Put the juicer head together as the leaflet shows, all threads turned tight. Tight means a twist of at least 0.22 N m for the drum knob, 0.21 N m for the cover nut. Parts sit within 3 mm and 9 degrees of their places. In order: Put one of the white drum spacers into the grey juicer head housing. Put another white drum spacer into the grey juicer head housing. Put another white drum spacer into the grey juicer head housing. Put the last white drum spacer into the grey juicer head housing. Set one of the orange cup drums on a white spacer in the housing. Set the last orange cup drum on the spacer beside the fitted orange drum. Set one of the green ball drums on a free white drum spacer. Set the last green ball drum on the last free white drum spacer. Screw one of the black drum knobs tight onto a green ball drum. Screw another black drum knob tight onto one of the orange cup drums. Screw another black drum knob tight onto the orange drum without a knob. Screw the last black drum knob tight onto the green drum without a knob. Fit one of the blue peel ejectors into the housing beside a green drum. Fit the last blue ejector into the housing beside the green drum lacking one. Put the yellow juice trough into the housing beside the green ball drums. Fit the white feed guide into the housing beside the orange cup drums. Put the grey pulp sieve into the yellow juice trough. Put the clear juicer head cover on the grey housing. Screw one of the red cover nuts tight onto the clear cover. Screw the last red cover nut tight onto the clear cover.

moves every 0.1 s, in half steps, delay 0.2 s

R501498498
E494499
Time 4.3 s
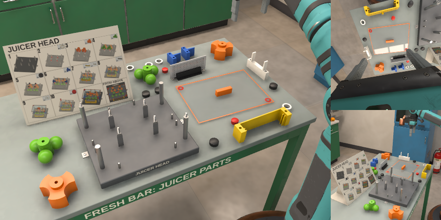C543 R571629505500600500412500453110

E483497
E475495
E478496
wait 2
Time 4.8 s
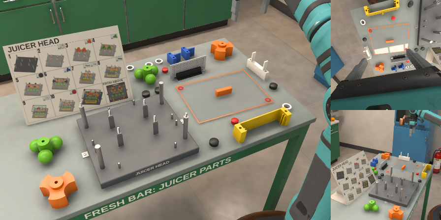C543 R571629505500600500412500453110

hold
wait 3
E500501
E495516
E485545
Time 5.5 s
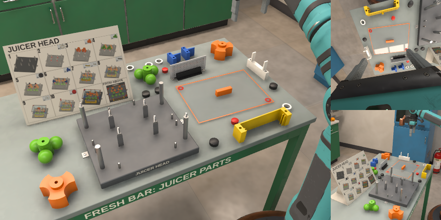C543 R571629505500600500412500453110

E474577
E467597
E467598
E474577
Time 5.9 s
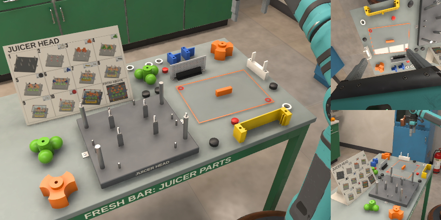C543 R571629505500600500412500453110

hold
hold
hold
hold
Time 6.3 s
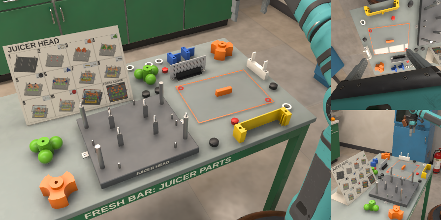C543 R571629505500600500412500453110

hold
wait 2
B503502500
B514507500
B527514500
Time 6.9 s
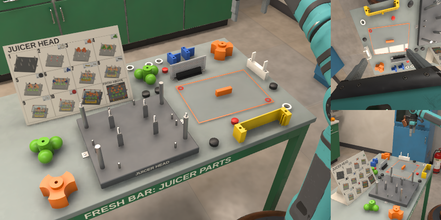C543 R571629505500600500412500453110

B536518499
B534518499
B523513500
hold
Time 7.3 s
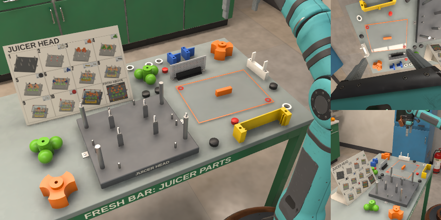C543 R562629511500600500411500453110

hold
hold
hold
hold
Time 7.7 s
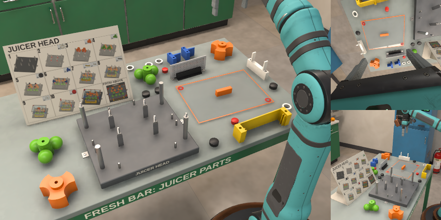C543 R557629514500600500411500453110

hold
hold
R504502497500500500460
R507508495500500500460
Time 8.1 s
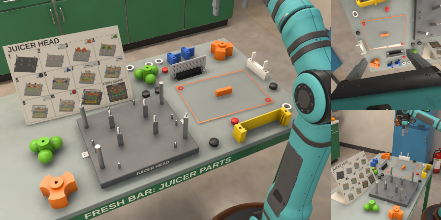C543 R557629514500600500411500453110

R521524491502500501462
R535542485
R555568477
R568590470
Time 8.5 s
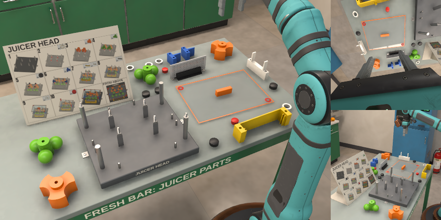C543 R558631514500600500411500453066

R580604468
R584610465
R586612466
R586614466
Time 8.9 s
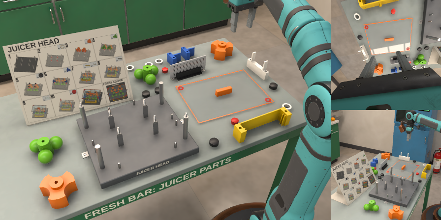C543 R569647510499600500411500453057

R586612466
R587612464
R588612465
R588614465
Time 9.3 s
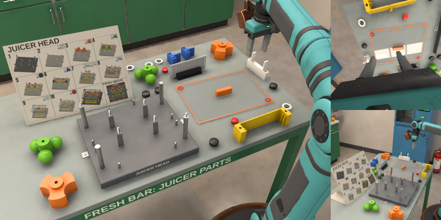C543 R585668504499600500411499453057

R586614466
R586612466
R583608467
R580602468
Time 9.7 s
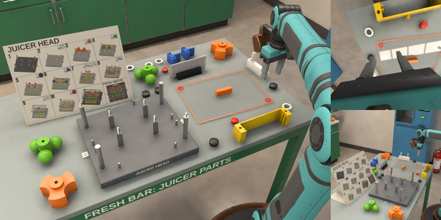C543 R601689498499600500411499453057

R568588474
R553568480
R533540488
R518520491
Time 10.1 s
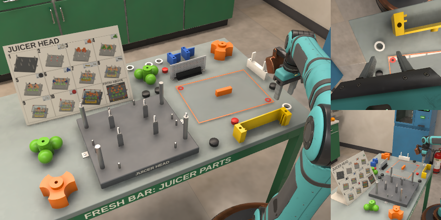C543 R615708492499600500411499454057

hold
R502500496
hold
hold
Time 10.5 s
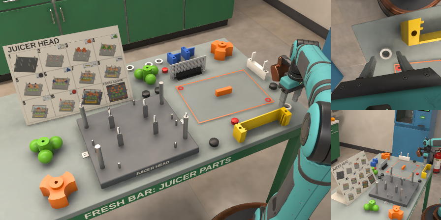C543 R620714491499600500412500453057

hold
hold
hold
R499496497
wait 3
R499508497498500499500
R499518497
R501526498
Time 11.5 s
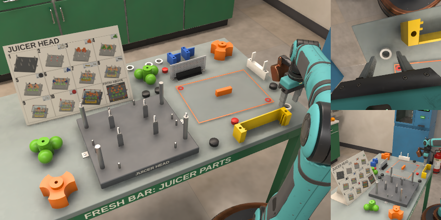C543 R620714491500600500411500453057

R501524498
R501518498
R498510499500500500463
hold
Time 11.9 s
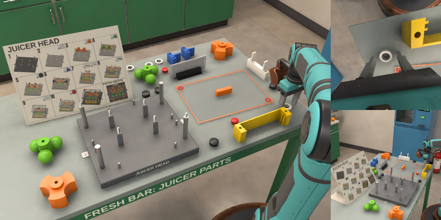C543 R620718490500600499411500453057

hold
R501500498
R501498498
R499496497
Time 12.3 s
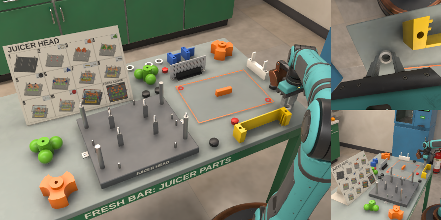C543 R620720491500600499411500453032

R496490495
R484474492501498498500
R470456489501496498500
R449436482500492500500
R429420475502490501500
R414414470501486503500
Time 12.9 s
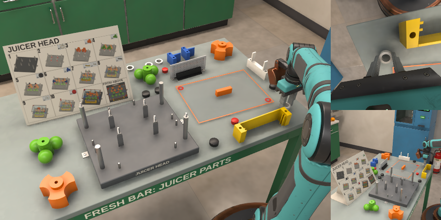C543 R617716490501600499412500453032

R403412467499486502500
R396420467499484502500
R390430465499484502500
R383444462501482503500
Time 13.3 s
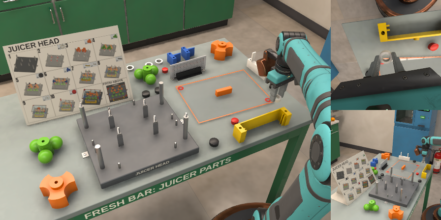C543 R603701485501600500416501446032

R379456460500482503500
R373466459500482503500
R372470458499482502500
R370472458499482502500
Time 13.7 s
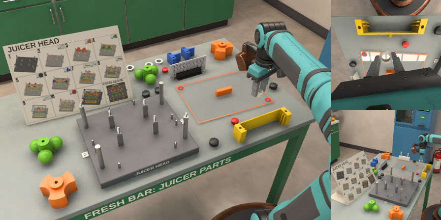C543 R582691479501600500422501437032

R372472457499482501500
R372472457500480503500
R372472458500480503500
R369474458500480503500
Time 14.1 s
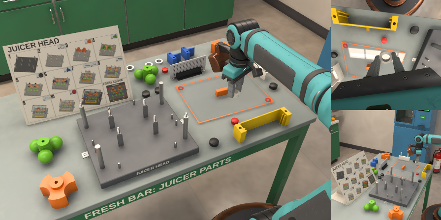C543 R559685471501600500430501429032

R368474458498482501500
R371478458497482503500
R373484459497482502500
R374498458500482503500
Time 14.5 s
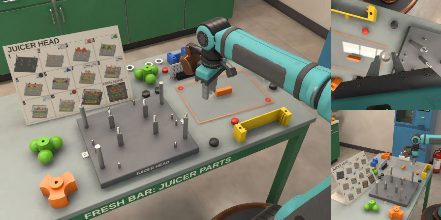C543 R535681464501600501439501420032

R375514459499482503500
R383532461499482503500
R391544465498484501500
R408546471498486501500
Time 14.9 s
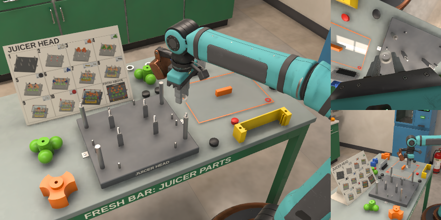C543 R512680456501600501449501414032

R429538476498490501500
R457524486499494503500
R476512492
R492504497
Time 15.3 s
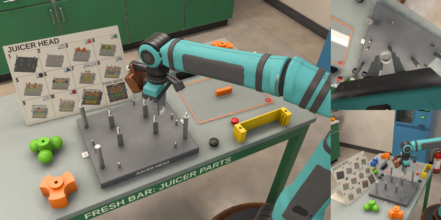C543 R495687451501600500457500410032

hold
hold
hold
hold
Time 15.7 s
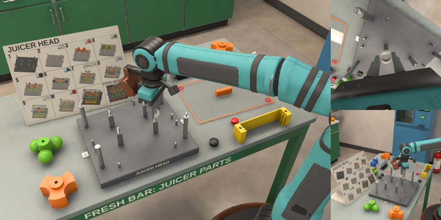C543 R492689450500600500458500409032

hold
hold
R504498498
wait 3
R503500501
R504504500502500499500
R504508500
R504510498
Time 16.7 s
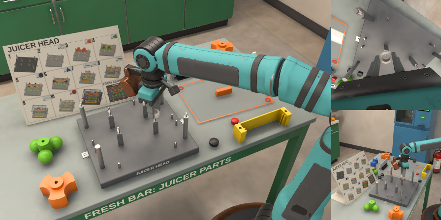C543 R492689450500600500458500409032

R502516499
R502522499
R502534499
R502544499
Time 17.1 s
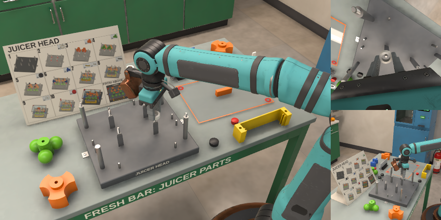C543 R492692450500600500458501409032

R502552499
R504556498
R502558499
R502556499
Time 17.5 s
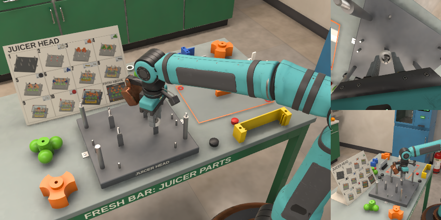C543 R492701450500600500458501409032

R502546499
R502532499
R502518499
R502508499
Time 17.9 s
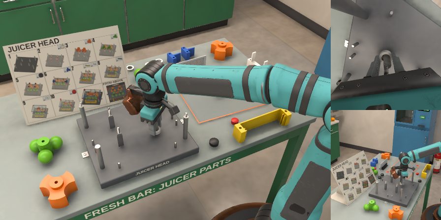C543 R492711450501600500458501409032

hold
R502502499
hold
hold
R502498499
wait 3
R502498499500500500515
R502500499
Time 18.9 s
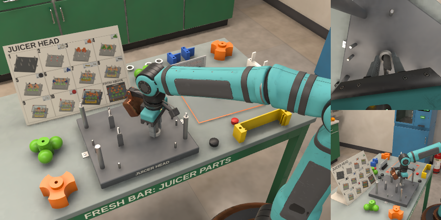C543 R492712450500600500458500409032

R504502498
hold
hold
hold
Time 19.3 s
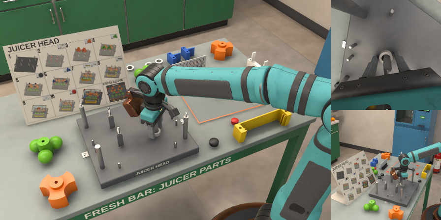C543 R492713450500600500458500409047

R500496500
R499492498
R502480499
R502460499
R504434503
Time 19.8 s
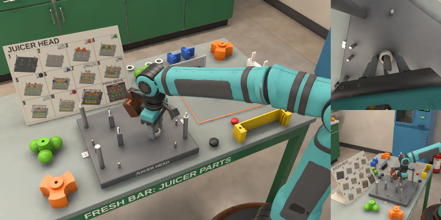C543 R492712450500600500458500409047

R501406506
R501390513500498500510
R501386526500496500500
R501400546500494500500
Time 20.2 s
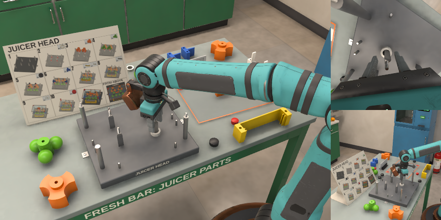C543 R492702451500600500458500409047

R501426574500494500500
R501452598500492500500
R501474619500490500500
R501484629500488500500
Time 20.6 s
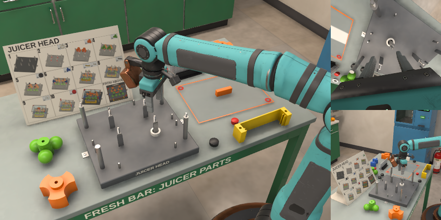C543 R492684458500600500461500408057

R502490637500486500500
R502492638502486499500
R503494637502486499500
R501494636502486499500
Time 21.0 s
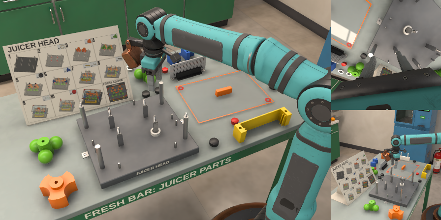C543 R492680481500600499467499405057

R501494637502488499500
R502496636502488499500
R503498635502488500500
R502504633500486500500
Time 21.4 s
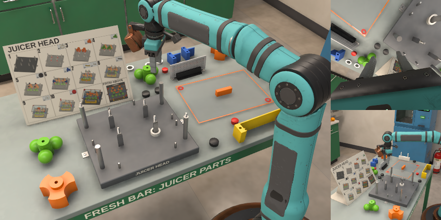C543 R492679507500600500476500403057

R503516628500488500500
R500534620500488500500
R502556611502490500500
R501574603502490500500
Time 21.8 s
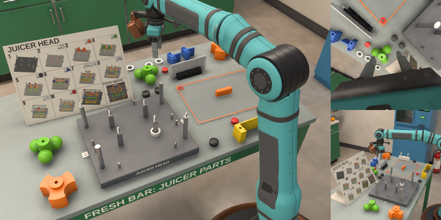C543 R492680531500600499484499401057

R501586599502490500500
R501592595502490500500
R503594588502492500500
R502588576502494500500
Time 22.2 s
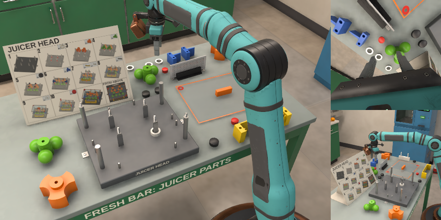C543 R492693551500600499490499400057

R502574560500494500500
R501556542
R501534524
R500514510
